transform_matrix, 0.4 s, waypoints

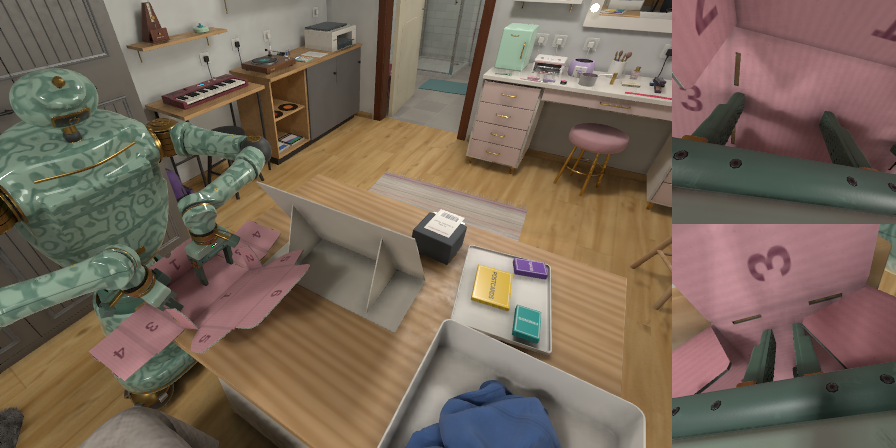R 497 -72 22, -1 34 -94, -100 -3 0, 20. L 485 72 15, 0 0 -100, 7 -100 0, 84. Base. Camera 1172 -288 727, -47 63 -62, 81 58 -2
right matrix: 0.032 -0.999 -0.014 0.497 -0.939 -0.035 0.341 -0.072 -0.341 0.003 -0.940 0.022; gripper: 0.020
left matrix: 0.998 0.069 -0.004 0.485 0.069 -0.998 0.001 0.072 -0.004 -0.001 -1.000 0.015; gripper: 0.084
base: 0.000 0.000 0.000

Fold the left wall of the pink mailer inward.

right matrix: 0.063 -0.997 -0.046 0.521 -0.978 -0.071 0.199 -0.083 -0.201 0.032 -0.979 0.095; gripper: 0.060
left matrix: 0.998 0.069 -0.008 0.486 0.069 -0.998 0.006 0.072 -0.008 -0.007 -1.000 0.004
